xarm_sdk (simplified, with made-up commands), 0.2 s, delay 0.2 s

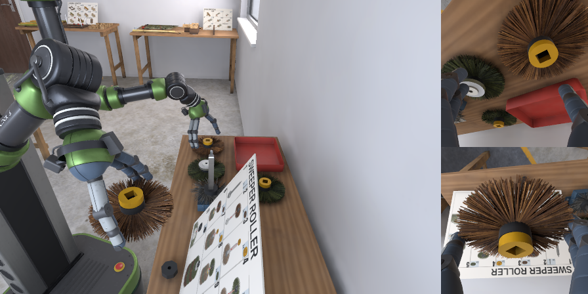R 561 -140 273, 35 13 -93, -34 94 0, 126, tips 0 -76 145, 12 75 146, -12 75 146. L 477 421 78, 34 -12 -93, 33 94 0, 123, tips 0 70 145, 12 -70 146, -12 -70 147. Base. Camera 802 -397 601, -26 80 -54, 94 33 3
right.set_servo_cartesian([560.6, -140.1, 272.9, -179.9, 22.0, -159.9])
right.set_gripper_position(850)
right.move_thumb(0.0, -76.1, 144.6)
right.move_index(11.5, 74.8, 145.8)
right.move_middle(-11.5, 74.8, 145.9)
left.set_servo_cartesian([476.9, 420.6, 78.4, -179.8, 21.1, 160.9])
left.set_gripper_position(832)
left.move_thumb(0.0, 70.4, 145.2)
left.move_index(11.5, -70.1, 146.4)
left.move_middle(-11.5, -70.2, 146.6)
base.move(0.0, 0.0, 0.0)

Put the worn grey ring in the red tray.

right.set_servo_cartesian([560.6, -140.4, 273.1, -179.9, 22.0, -160.0])
right.set_gripper_position(803)
right.move_thumb(0.0, -56.8, 150.9)
right.move_index(11.5, 61.9, 150.0)
right.move_middle(-11.5, 57.9, 150.9)
left.set_servo_cartesian([511.0, 314.3, 99.0, -179.4, 21.7, 161.0])
left.set_gripper_position(850)
left.move_thumb(0.0, 85.4, 139.2)
left.move_index(11.5, -84.1, 141.0)
left.move_middle(-11.5, -83.7, 141.3)
base.move(0.1, 0.1, 0.0)
